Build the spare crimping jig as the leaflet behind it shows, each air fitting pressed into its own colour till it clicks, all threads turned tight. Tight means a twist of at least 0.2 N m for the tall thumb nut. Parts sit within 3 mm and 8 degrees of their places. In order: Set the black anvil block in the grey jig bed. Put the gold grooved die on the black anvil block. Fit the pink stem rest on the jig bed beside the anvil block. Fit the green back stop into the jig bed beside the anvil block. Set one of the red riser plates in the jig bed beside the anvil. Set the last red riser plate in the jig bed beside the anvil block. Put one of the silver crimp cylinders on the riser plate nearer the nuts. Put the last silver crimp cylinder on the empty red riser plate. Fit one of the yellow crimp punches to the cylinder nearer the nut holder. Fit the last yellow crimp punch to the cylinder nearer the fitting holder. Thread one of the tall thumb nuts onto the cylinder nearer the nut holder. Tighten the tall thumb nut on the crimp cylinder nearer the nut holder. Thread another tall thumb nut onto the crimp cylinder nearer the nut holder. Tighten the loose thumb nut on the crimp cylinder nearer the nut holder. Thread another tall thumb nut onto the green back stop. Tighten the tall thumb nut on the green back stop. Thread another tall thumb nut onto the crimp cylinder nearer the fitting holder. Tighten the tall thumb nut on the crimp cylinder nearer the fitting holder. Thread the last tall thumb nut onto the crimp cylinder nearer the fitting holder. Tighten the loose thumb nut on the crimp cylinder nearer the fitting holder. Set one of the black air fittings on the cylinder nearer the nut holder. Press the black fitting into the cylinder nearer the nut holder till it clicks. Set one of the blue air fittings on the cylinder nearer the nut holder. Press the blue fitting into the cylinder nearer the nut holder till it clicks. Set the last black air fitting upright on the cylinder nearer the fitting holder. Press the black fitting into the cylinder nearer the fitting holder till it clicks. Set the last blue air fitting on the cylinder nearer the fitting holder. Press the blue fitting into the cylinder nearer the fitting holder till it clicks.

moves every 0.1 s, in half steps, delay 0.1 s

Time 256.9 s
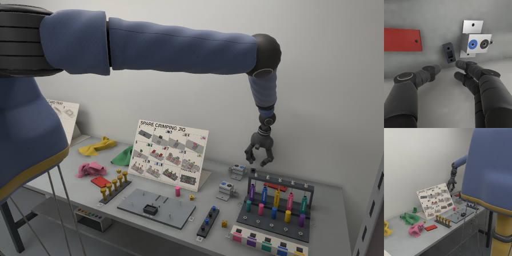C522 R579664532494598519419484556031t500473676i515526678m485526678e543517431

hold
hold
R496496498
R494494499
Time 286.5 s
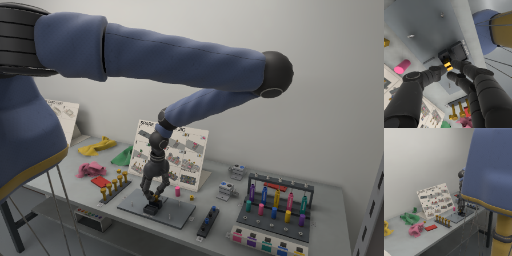C522 R453665470484599504416489446002t500486677i515515678m485508677e546528413

R496502498
R498506497
R499510498
R499510498
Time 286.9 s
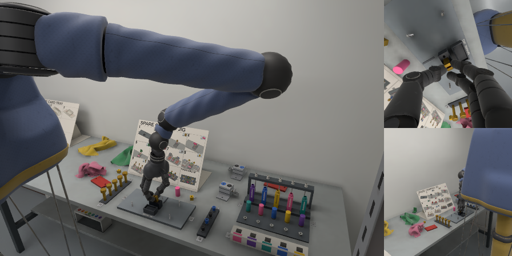C522 R453666470484599505416489446002t500487676i515515678m485508677e546528414

R499508498
hold
hold
hold
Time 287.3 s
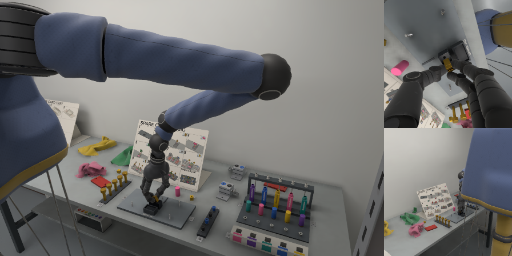C522 R453668470484599504417489446002t500487676i515515678m485508677e546529414

R500492497
R500486497498498501500
R497486500495494504500
R497492502493490508500
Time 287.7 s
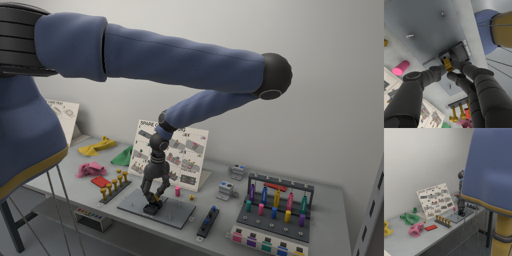C522 R454667470484599504417488446002t500487676i515515678m485508677e546528413

R497496502492488509500
R498496501490490507500
hold
R498496501498498501500
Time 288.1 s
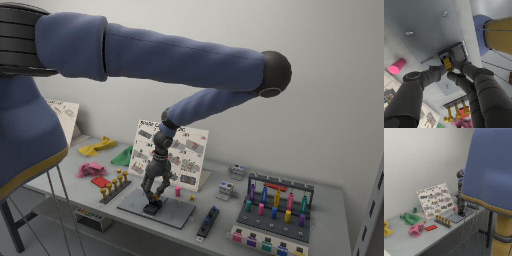C522 R453666470478598497422481441002t500487676i515515678m485508677e546527415

hold
hold
hold
R497498500
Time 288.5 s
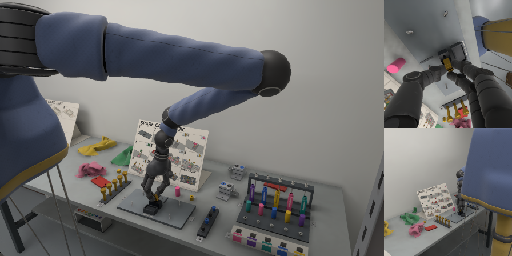C522 R453666470478597496423480440002t500487676i515515678m485508677e546527416

R497500500
hold
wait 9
R498496497
Re502492499
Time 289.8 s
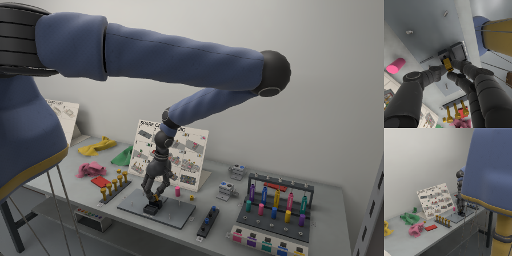C522 R453666470478597496423480440002t500487676i515515678m485508677e546527416

hold
hold
R497498500
hold
hold
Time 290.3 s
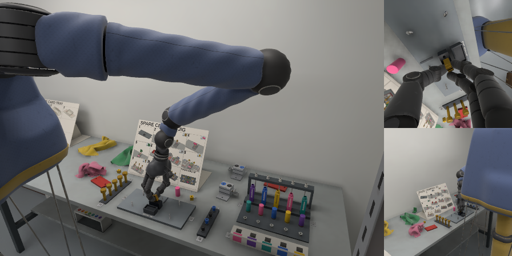C522 R453666470478597496423480440002t500487676i515515678m485508677e546526416

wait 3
R498474501500502500500
R501454512502508499500
R514456545502522499500
R527476580504536499500
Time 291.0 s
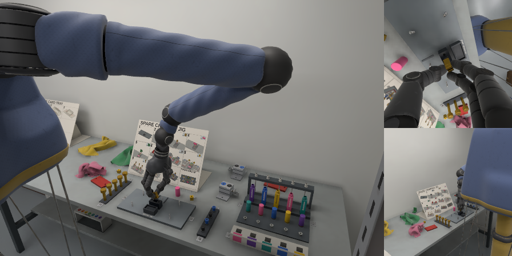C522 R454661471478597497421480442002t500487676i515515678m485508677e546524415

R536508609504548499500e495508519
R537538610504552499500e490520530
R531554590506544498500e488532527
R522558564506536498500e489536519
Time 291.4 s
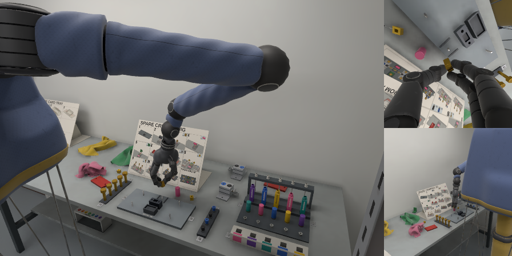C522 R461663491479598506407482468002t500487676i515515678m485508677e545525420

R510554533504522499500
R501542512503512498500
R497526500
hold
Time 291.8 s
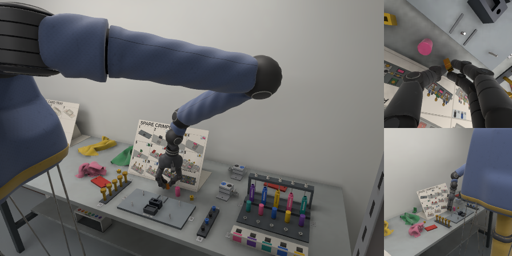C522 R464674501481598511403483485002t500487676i515515678m485508677e543532424

hold
hold
hold
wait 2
R498500497502500503500
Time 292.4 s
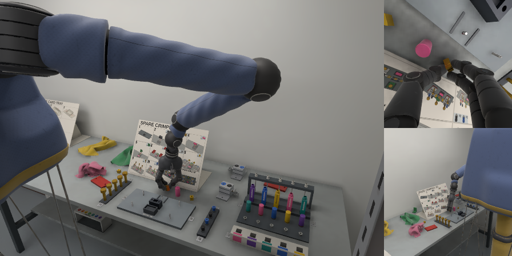C522 R464676501482598512402484486002t500487676i515515678m485508677e542533424

R498502497506498505500
R499504498506498505500
R497502500
hold
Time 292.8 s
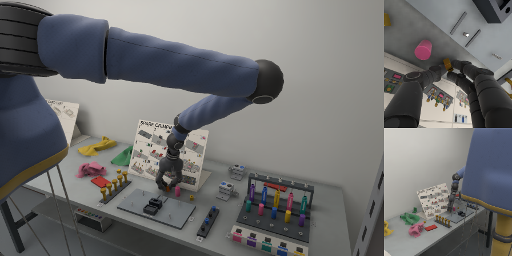C522 R464677501479597515403481484002t500487676i515515678m485508677e543534420

R497502500
hold
hold
hold
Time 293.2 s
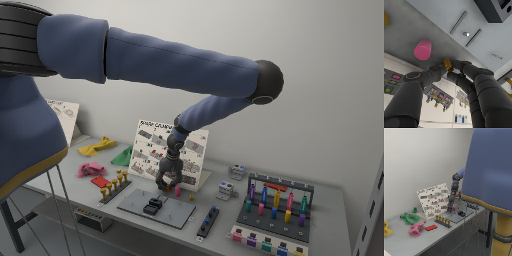C522 R464677501479597515403481484002t500487676i515515678m485508677e543534420

Rt500501500i500497499
R497498500t500499500i500499500
Rt500498500i500501500m500502500
Rt500497500i500503500m500503500
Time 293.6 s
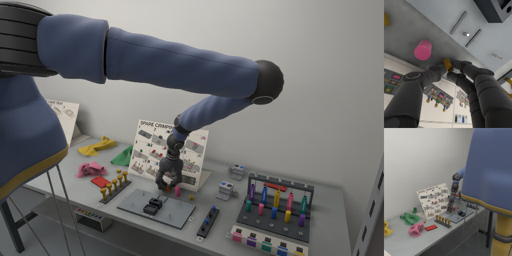C522 R464677501479597515403481484003t500486677i515516679m485508677e543534420

Rt500496500i500504500m500505500
R497496500t500494500i500506500m500509501
Ri500504500m500509501
R497492500i500501500
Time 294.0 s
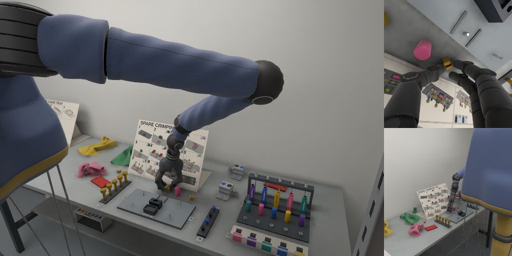C522 R464677501479597515403481484014t500481677i515521679m485514677e543534420

R499476498
R499454498t500499500
R497432500499500496500m500501500
R496430498497502492500e506460508
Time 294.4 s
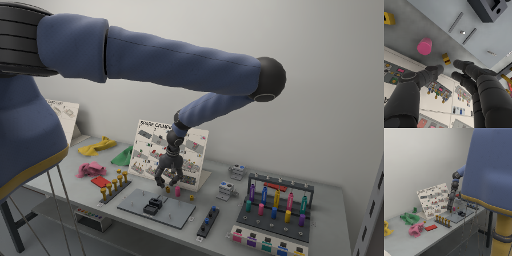C522 R464671501479597515403481484019t500479677i515521679m485519678e544532419

R495456496495502491500
R495492494494502489500
R495522494495502491500
R498532497
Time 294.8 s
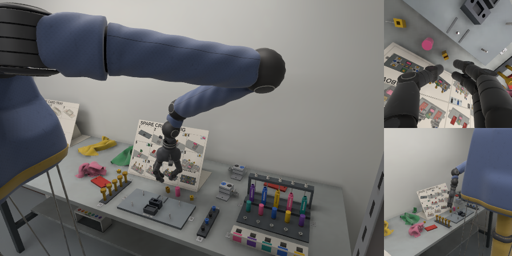C522 R464664500486598513402488486019t500478677i515521679m485520678e544527422

R497522500
hold
hold
hold
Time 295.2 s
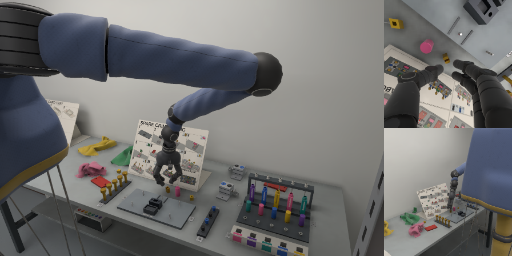C522 R464668500487598513402489487019t500478677i515521679m485520678e543529424

hold
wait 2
R499506496499504498500
R501514492497508500500
R501522494
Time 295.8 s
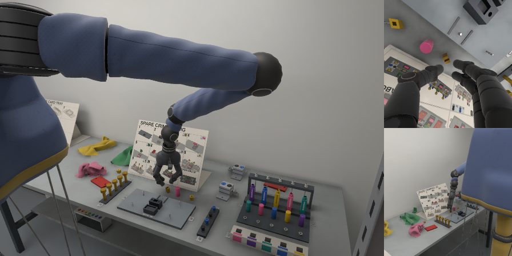C522 R464669500487598512401489488019t500478677i515521679m485520678e543530424

R500524497
R499522498
R497516500
hold
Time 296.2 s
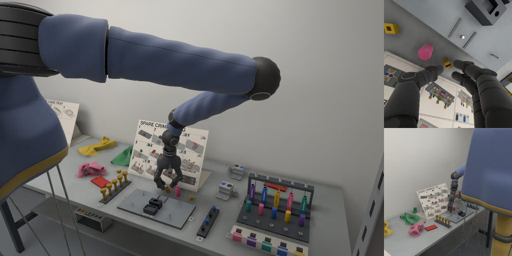C522 R464674499487599512401489490019t500478677i515521679m485520678e542533424

hold
hold
Rt500505500i500494499m500496500
hold
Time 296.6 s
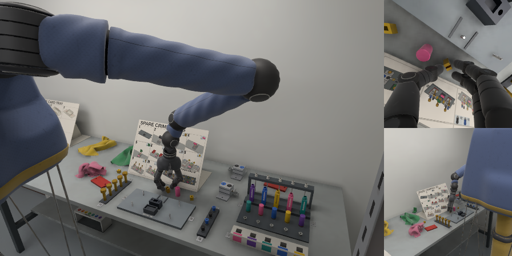C522 R464675499487599512401489490019t500479677i515521679m485520678e542533425

Rt500505500i500494500m500496500
Rt500505500i500495500m500496500
Rt500505500i500495500m500496500
Rt500500499i500499500m500496500
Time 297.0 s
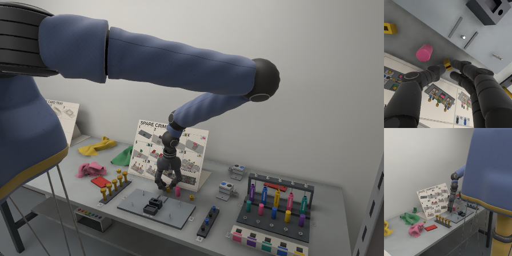C522 R464675499487598512401489490008t500484677i515515678m485515678e542533425

Rt500499499m500495500
Rm500495500
Rm500495500
Rt500501500i500498499m500500499
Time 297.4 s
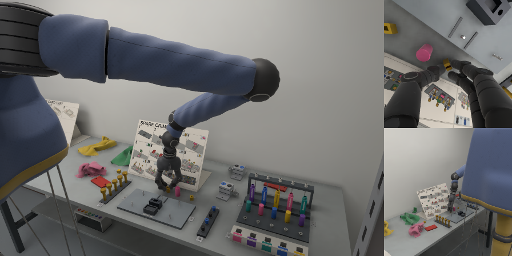C522 R464675499487598512401489490006t500483676i515514679m485510678e542533425

Rt500504499i500496498m500499499
Rt500505498i500495498m500499499
hold
hold
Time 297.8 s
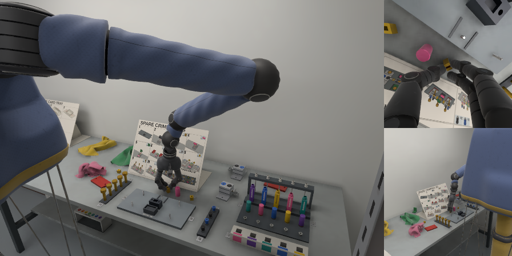C522 R464675499487598512401489490004t500485676i515514678m485508677e542533425

Rt500503499
hold
hold
R498474497500498500500e505482496
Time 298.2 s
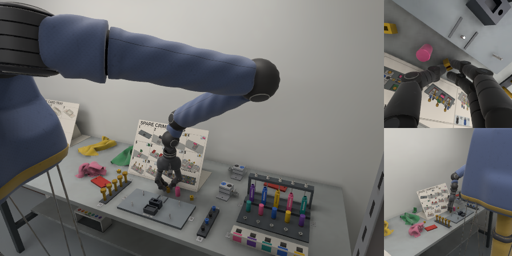C522 R464675499487598512401489490003t500485676i515514678m485507677e542533425

R495450491500492500500
R484430467498478501500
R474426437495464504500
R463434410494452502500e518460461
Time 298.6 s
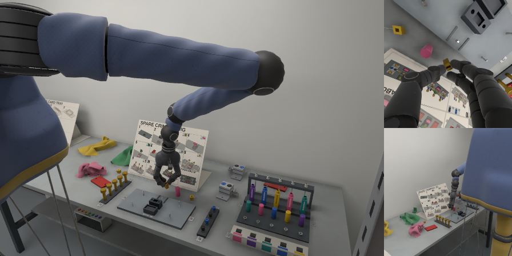C522 R462665494485598510403488480003t500485676i515514678m485507677e544528422

R458452393492448503500e513470465
R459482401492454503500e508488474
R469510423494466502500e504506482
R479530453496478501500e498518497
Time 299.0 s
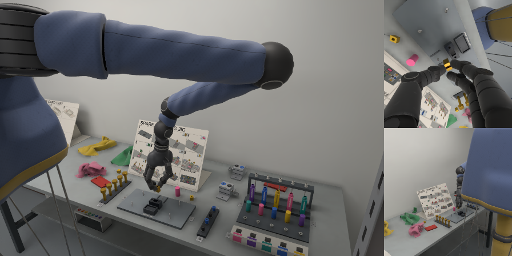C522 R455658474481598501415484450003t500485676i515514678m485507677e546522415

R490536480496488501500e496520505
R496524495498494501500
R497506500500498500500
hold
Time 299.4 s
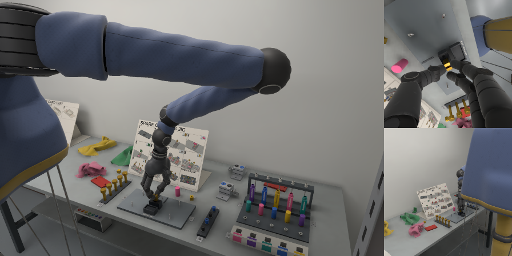C522 R454664470481598498420483443003t500485676i515514678m485507677e546526416

hold
hold
R499498498
hold
hold
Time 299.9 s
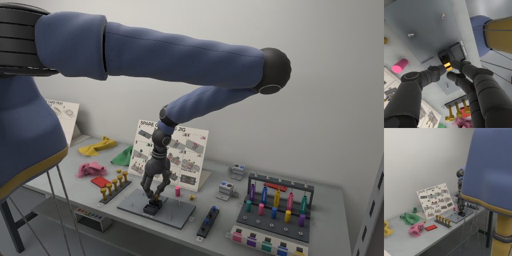C522 R454664470481598498420483443003t500485676i515514678m485507677e546526416

hold
R497500500
R497502500500502500500
R496502501
R496502501
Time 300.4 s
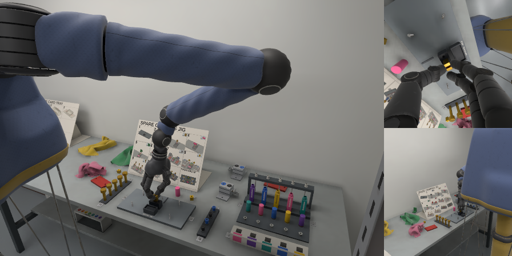C522 R453664470481598498419483444003t500485676i515514678m485507677e546526416

R494504499
R494504499
R497502500
R499502498
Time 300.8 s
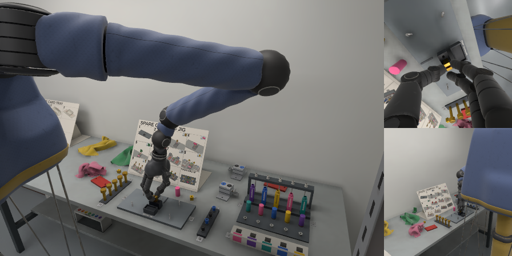C522 R453666470481598498419483444003t500485676i515514678m485507677e545527417

R499506498
R497510500
R497508500
R497504500
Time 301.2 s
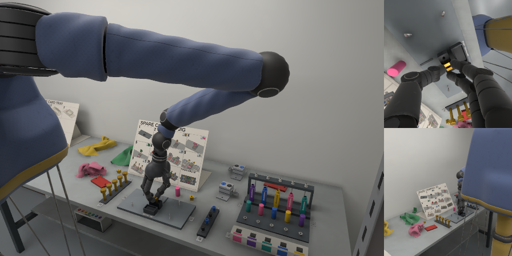C522 R453668470481598498419483444003t500485676i515514678m485507677e545528417

hold
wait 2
Rt500501500i500498500
R497498500t500499500i500499500
Rt500498500i500502500m500502500
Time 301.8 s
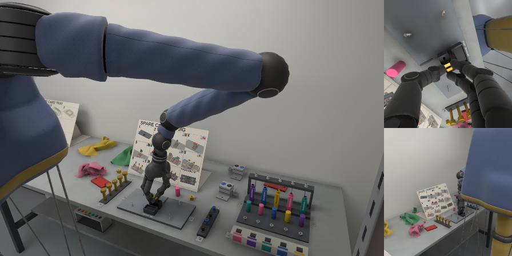C522 R453668470481598498419483444003t500485676i515514678m485507677e545528417

Rt500497500i500503500m500503500
Rt500496500i500504500m500505500
Rt500492501i500508500m500512501
R497496500t500492501i500509500m500515501
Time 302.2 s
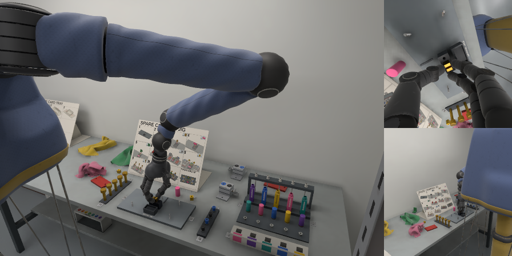C522 R453668470481598498419483444010t500481676i515517678m485511677e545529417

R497492500
R499476498t500496500
R499456498502504499500
R506436505507526500500e515468448
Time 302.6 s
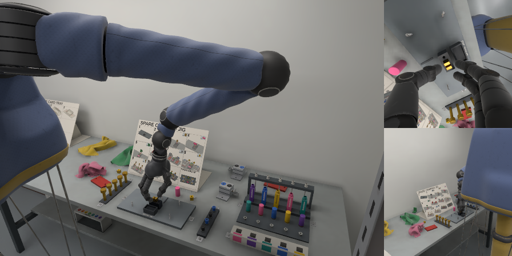C522 R453665470481598498419483444028t500474677i515525678m485524678e545528417

R517430512516552501500m500501500e520464411
R533434523522570499500
R543446533525582496500
R549460541525588493500
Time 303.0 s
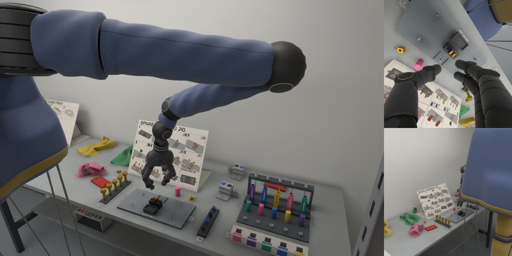C522 R459652474485598516403489478030t500473676i515525678m485525678e549521403

R549476543525586490500e500504474
R544498544522578486500
R536514540518572484500
R526528530513562485500e486548577
